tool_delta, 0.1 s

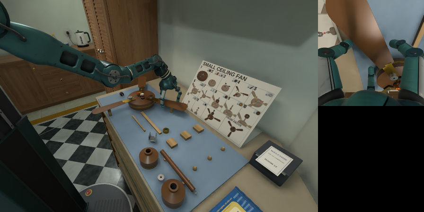R 41 493 746, 0 100 0, -100 0 0, 99, tips 0 -58 153, 50 29 153, -50 29 153. Base. Camera 566, -1 58 81, 100 2 0

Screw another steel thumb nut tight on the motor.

R500500499500500500498t500503500i498499500m502499500 B500500500
